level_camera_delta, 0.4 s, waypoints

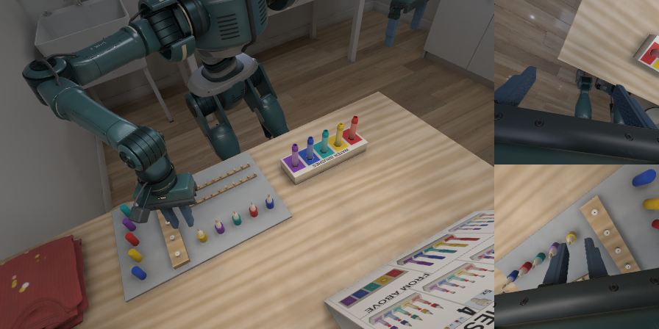R -219 521 303, 3 99 -13, -100 3 -6, 24. L 373 396 767, 0 100 0, -78 0 -62, 110. Base. Camera 640, -11 75 65, 99 14 0

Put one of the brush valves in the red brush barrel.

R465552464513504504500 L500500500 B500500500
